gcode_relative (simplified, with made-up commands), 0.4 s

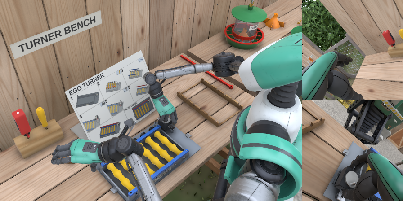R 405 -195 53, 0 0 -100, -90 44 0, 50, tips 15 12 124, 24 77 126, 7 77 125, -10 43 56, -22 42 51. L 537 303 321, 42 8 -90, -89 -15 -43, 96, tips 15 12 123, 21 -106 124, 4 -106 125, -13 -107 122, -28 -104 102. Base. Camera 127 743 1123, 26 -67 -70, -93 -37 1

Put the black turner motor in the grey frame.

T1 G91 G1 X-0.3 Y0.0 Z-13.3 A0.2 B-0.4 C0.0 S35.3
